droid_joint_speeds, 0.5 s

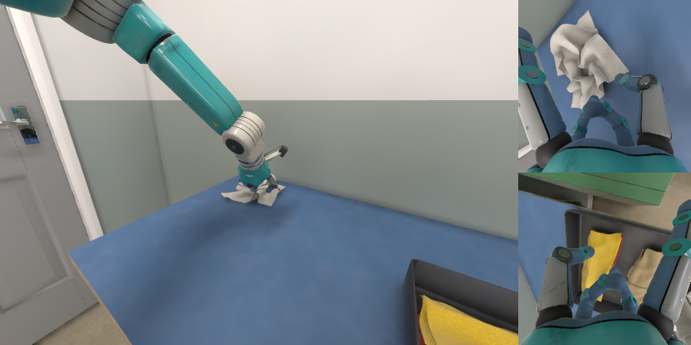R joints 31 59 -29 131 59 -101 -85, 386 -295 126, 24 0 -97, -78 60 -19, 34, tips 0 -28 123, 98 0 106, 0 20 123, 17 0 79. L joints 93 49 -124 90 -129 42 12, 598 322 62, 56 18 -81, 22 -97 -7, 36, tips 0 28 123, 98 0 107, 0 -22 124, 17 0 79. Torso joints 466. Base. Head 32 20. Camera 156 49 300, 80 49 -34, 52 -85 0

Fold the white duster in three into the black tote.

[0.00, 0.00, 0.00, 0.00, -0.01, 0.00, 0.00, 0.73, 0.000, 0.000, 0.000, 0.000, 0.000, 0.000, 0.000, 0.000, 0.000, 0.000, 0.000, 0.000, -0.18, -0.08, -0.03, -0.38, 0.08, -0.36, -0.14, 0.71, 0.000, 0.000, 0.000, 0.000, 0.000, 0.000, 0.000, 0.000, 0.000, 0.000, 0.000, 0.000, 0.002, 0.000, 0.000, 0.000, 0.00, 0.00]
